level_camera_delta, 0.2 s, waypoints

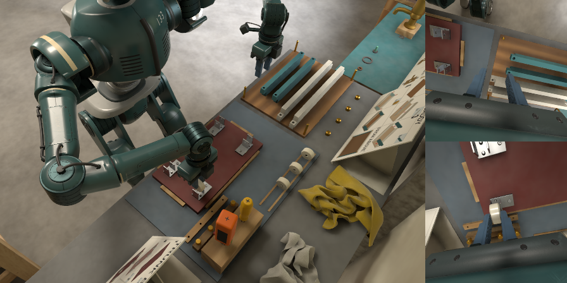R -21 847 473, 0 100 -1, 65 1 76, 19. L 188 768 863, -1 100 -1, 65 2 76, 40. Base. Camera 963, 2 81 59, 100 -2 0

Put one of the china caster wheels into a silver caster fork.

R500509500500500501496 L500500500 B500500500
